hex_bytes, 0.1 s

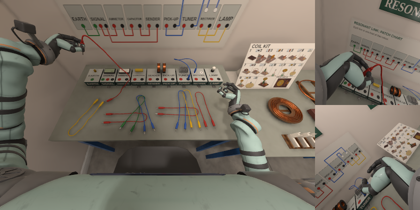R 298 379 327, -64 1 77, 77 0 64, 11, tips 14 23 91, 14 57 91, 5 36 62. L -261 220 378, 75 45 49, 55 0 -83, 0, tips 14 -30 90, 16 -46 91, 5 -38 53. Base. Head 0 55. Camera 578, 0 86 50, 100 0 0

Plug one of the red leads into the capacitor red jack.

800800800800800800DBC8008008008008008008008008007717E69087EE8777F8FFF800800800800800800800800800800800800800800
